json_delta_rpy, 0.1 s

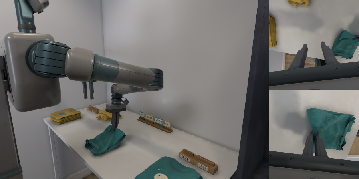R 471 11 85, -14 0 -99, -99 0 14, 7. L 431 260 258, 0 0 -100, 34 -94 0, 47. Base. Camera -114 -859 582, 64 73 -22, 75 -66 -2

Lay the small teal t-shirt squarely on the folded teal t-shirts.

{"right": {"position": {"x": -3.8, "y": -0.4, "z": 10.8}, "rotation": {"roll": 0.3, "pitch": -0.6, "yaw": -0.1}, "grip": 0.03}, "left": {"grip": 0.37}}
